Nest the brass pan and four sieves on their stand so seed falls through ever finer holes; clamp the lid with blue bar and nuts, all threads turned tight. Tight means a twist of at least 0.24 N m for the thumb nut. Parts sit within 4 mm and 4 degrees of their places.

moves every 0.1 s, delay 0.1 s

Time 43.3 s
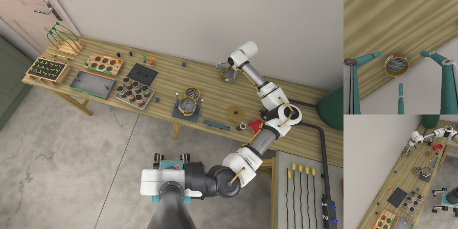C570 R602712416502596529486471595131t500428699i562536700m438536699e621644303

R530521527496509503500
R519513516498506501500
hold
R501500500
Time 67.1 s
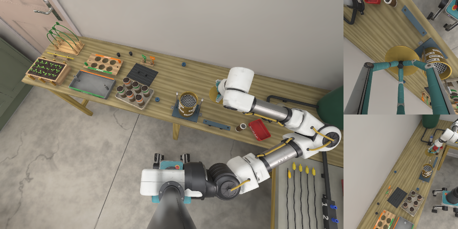C570 R564668347511593535401510504014t500487698i511507699m488507699e632628281

R434486502500494500500e464474539
R433492502500494500500e463477537
R436499501500494500500m518488492e463484535
R448510501501495501500e472494527
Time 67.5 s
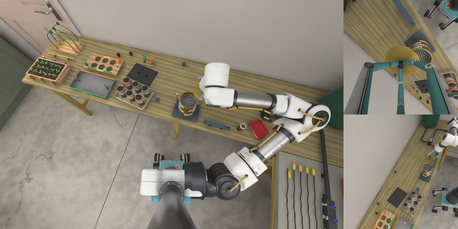C570 R541664349509593536401511497014t500487698i511507699m488507699e619618297

R464518500501496501500e482503519
R481516499
hold
R498501499
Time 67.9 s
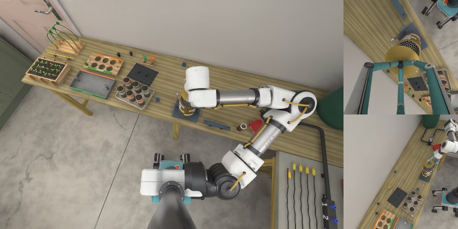C570 R527669349507593537401511492014t500487698i511507699m488507699e611616305

hold
hold
R499509499497499501500
R499520500494499502500
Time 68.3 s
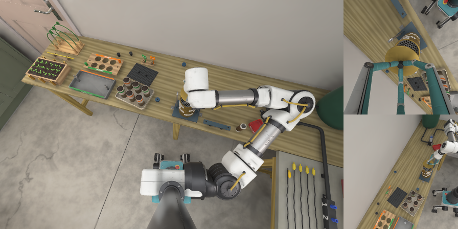C570 R527670349507593537401510492014t500487698i511507699m488507699e610617306

R499532500494500502500
R499536500496500502500
R499534498
R499526498
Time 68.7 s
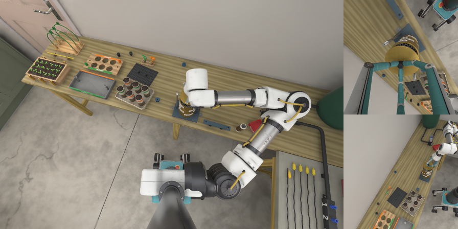C570 R527679349504595531401507491014t500487698i511507699m488507699e612622307

R499518498
R498512499
R498506498
hold
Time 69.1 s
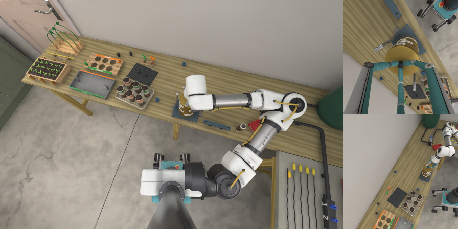C570 R527687349504595531401507491014t500487698i511507699m488507699e613627308

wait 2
Rt500510497i486491494m514491494
R499499499t500503499i495497498m505497498
Rt500499500i501500500m499500500
R499497499t500499500i501501500m499501500e501497497
R499488499t500498500i501501500m499501500
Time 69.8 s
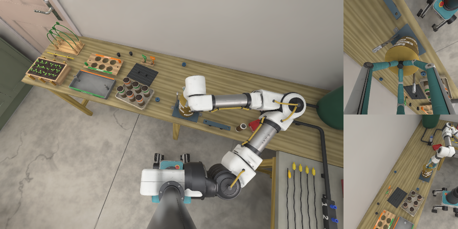C570 R527688349504595531401507491017t500485698i512507699m486508699e613628308

R499477499t500498500i502501500m499501500
R499463499t500496500i505503500m496502500
R498454499t500496500i505503500
R498450499t500497501i504502500m497502500
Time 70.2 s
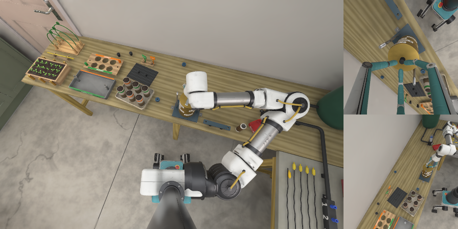C570 R527680349504595531401507491025t500481698i516510699m484510699e612624307

R498453499t500498501
R499468499m499501501
R499484499t500499500i501500500e500491495
Re502496496
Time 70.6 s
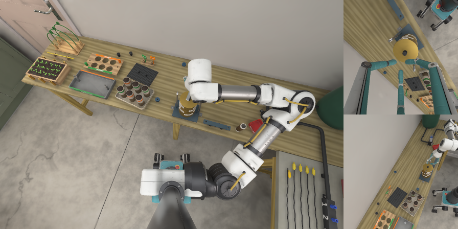C570 R527666349504595531401507491031t500479699i519511699m481511699e610617306

hold
hold
hold
B503505499
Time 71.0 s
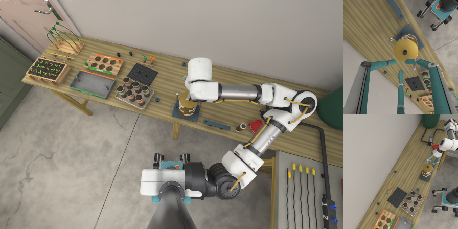C570 R527666349504595531401507491032t500478699i519511699m481511700e610615305

B507514497
B513525494
B518535491
R492498499 B523544489
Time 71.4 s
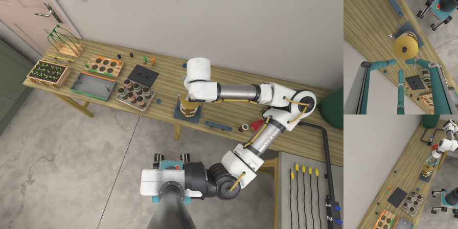C569 R524666350503595531401506491032t500478699i519511699m481511700e607615305

B526551488
B529556486
B531558485
B532560485
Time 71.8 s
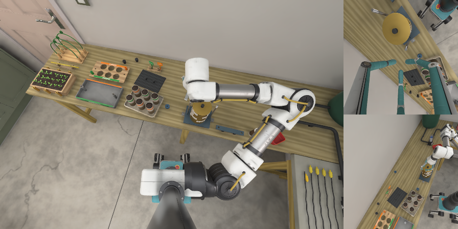C570 R524665349504595531401507491032t500478699i519511699m481511700e609614305

B532560485
B531558485
B530555486
B527550488
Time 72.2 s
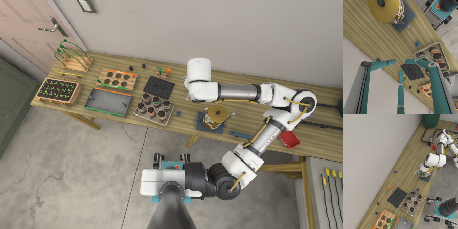C570 R526665349504595531401507491032t500478699i519511699m481511700e613615304

B523543490
B518535492
B513526494
B508515496
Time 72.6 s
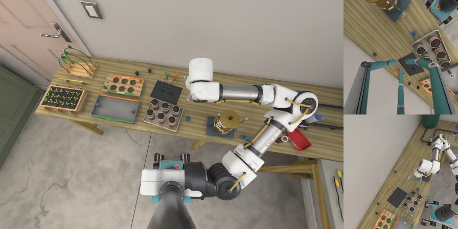C570 R529665349504595531401507491032t500478699i519511699m481511700e615616304

hold
hold
hold
hold
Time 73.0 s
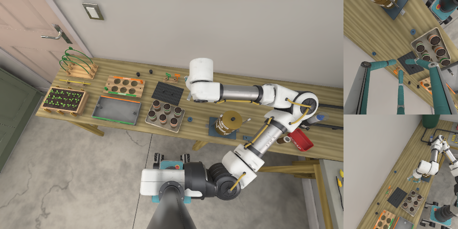C570 R528665349504595531401507491032t500478699i519511699m481511700e613616304

hold
hold
hold
hold
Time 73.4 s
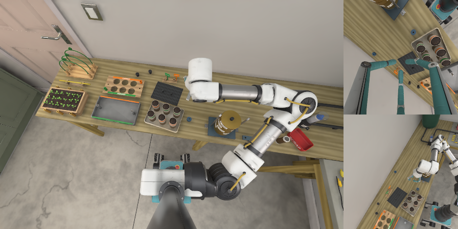C570 R527666349504595531401507491032t500478699i519511699m481511700e610615305

hold
hold
hold
B502498493
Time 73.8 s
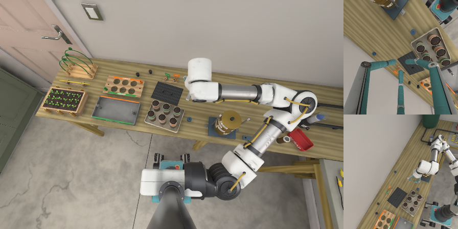C570 R527666349504595531401507491032t500478699i519511699m481511700e610615305

B505493477
B509487459
B511482447
B512481445
